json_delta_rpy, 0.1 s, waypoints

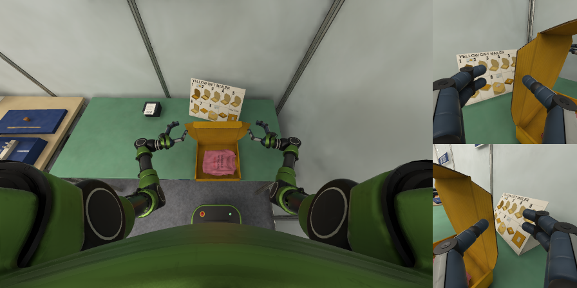R 592 -226 276, 75 66 6, 65 -75 13, 53, tips 0 -35 145, 12 36 147, -12 35 146. L 586 210 276, 75 -66 6, -65 -75 -13, 57, tips 0 37 145, 12 -37 147, -12 -37 147. Base. Head 0 62. Camera 98 0 993, 47 0 -88, 0 -100 0

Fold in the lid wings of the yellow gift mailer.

{"right": {"position": {"x": -0.1, "y": 14.2, "z": -0.8}, "rotation": {"roll": 2.3, "pitch": 1.6, "yaw": 0.5}, "grip": 0.39, "thumb": {"thumb_x": 0.0, "thumb_y": 2.0, "thumb_z": 0.0}, "index": {"index_x": 0.0, "index_y": -2.0, "index_z": 0.0}, "middle": {"middle_x": 0.0, "middle_y": -2.0, "middle_z": 0.0}}, "left": {"position": {"x": 5.9, "y": -16.3, "z": 0.2}, "rotation": {"roll": -2.1, "pitch": 1.6, "yaw": -0.5}, "grip": 0.41, "thumb": {"thumb_x": 0.0, "thumb_y": -1.0, "thumb_z": 0.0}, "index": {"index_x": 0.0, "index_y": 1.1, "index_z": 0.0}, "middle": {"middle_x": 0.0, "middle_y": 1.1, "middle_z": 0.1}}, "base": {"forward": -0.6, "left": 0.0, "turn_left": 0.0}, "head": {"pan": 0.5, "tilt": 0.0}}
